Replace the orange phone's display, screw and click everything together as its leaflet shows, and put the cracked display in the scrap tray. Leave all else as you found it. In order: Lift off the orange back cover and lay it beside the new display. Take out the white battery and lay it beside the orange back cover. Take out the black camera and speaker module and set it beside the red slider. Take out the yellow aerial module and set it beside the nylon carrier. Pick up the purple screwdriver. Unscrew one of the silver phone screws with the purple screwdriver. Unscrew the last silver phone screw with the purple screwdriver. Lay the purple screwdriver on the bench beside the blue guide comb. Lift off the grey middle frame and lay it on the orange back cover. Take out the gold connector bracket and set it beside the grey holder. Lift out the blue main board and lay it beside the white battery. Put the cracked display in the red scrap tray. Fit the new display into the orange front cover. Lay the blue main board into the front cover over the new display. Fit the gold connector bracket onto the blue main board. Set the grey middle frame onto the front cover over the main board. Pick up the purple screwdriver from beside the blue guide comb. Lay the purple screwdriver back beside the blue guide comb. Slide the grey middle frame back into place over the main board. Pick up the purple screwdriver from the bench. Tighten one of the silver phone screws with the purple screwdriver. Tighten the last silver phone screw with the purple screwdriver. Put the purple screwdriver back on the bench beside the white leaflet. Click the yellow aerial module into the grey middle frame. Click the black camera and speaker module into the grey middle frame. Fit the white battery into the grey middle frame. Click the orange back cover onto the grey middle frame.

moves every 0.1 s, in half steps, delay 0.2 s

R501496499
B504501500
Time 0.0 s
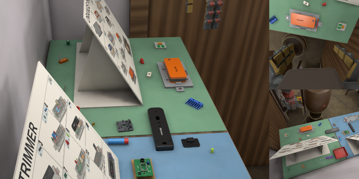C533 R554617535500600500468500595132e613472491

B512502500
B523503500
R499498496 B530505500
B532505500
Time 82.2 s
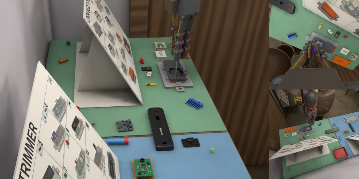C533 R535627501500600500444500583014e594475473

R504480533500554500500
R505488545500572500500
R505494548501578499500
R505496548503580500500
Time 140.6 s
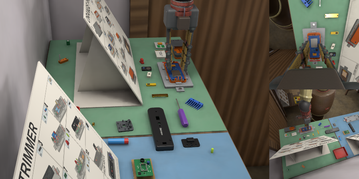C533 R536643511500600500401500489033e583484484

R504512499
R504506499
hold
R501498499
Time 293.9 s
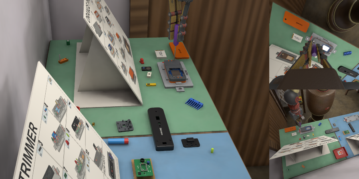C533 R537626529499600500558500418014e594479487

hold
R501492499
R501484499500500500500
R502476493500482500500
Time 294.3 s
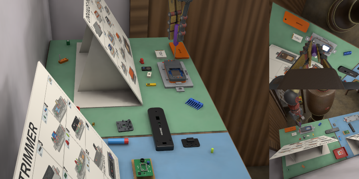C533 R537626529500600500558500418014e594479487

R502474484500454500500
R500480477500430500500
R498488474500418500500
R498494472500414500500
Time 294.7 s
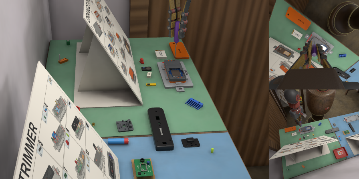C533 R537622527500600500578500437014e595476484

R499496470499412501500
R499496470499412501500
R499496470499412501500
R498496472500410500500
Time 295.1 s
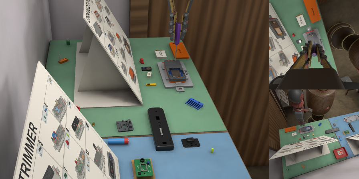C533 R536622522500600500599500486014e596476482

R498496472500410500500
R501498472500412500500
R499498470499412501500
R499498470499412501500
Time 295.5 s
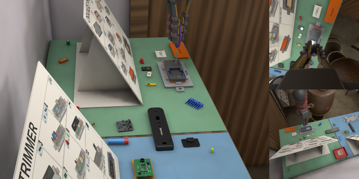C533 R535622516500600500588500547014e596475479

R498496472500412500500
R501496472500410500500
R499494470500410500500
R499496470499412501500
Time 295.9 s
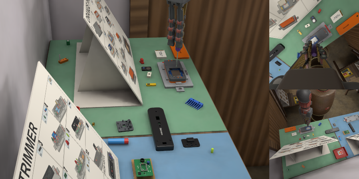C533 R535622510500600500537500593014e595474476

R498496472499412501500
R499498473500412500500
R499496473500412500500
R500500477500430500500
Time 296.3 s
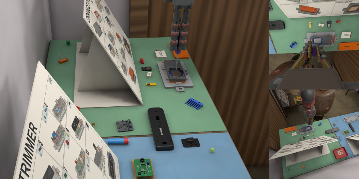C533 R534622504500600500475500597014e596473473

R500504486499460501500
R502504493499484501500
hold
hold
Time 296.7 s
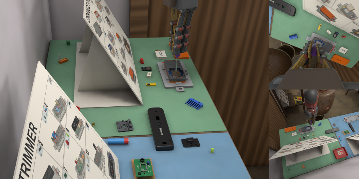C533 R533623501500600499445500583014e595474472

R503498500
R503504500
R503508500503500500500
R501508499
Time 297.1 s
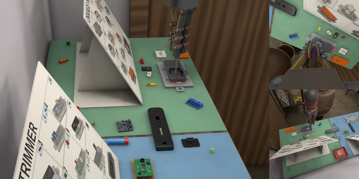C533 R533623501500600499444500583014e595474472

R503506497
hold
hold
R504500499
